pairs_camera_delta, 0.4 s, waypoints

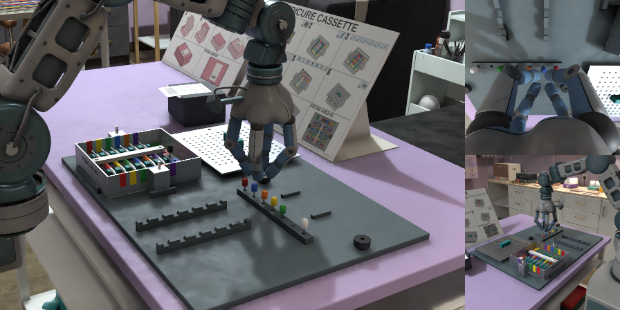R 49 22 1139, -2 92 39, 24 -37 90, 18, tips 0 -18 157, 19 0 157, 0 19 157, -19 0 158. Base. Camera 544, 2 -92 -39

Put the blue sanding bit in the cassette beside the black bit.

position x=-10 y=+26 z=+9 rotation rx=-4.0 ry=-0.1 rz=+0.0 grip=-1 thumb thumb_x=+0 thumb_y=+1 thumb_z=+0 index index_x=+0 index_y=+0 index_z=+0 middle middle_x=+0 middle_y=+0 middle_z=+0 ring ring_x=+0 ring_y=+0 ring_z=+0 | base forward=+0 left=+0 turn_left=+0.0
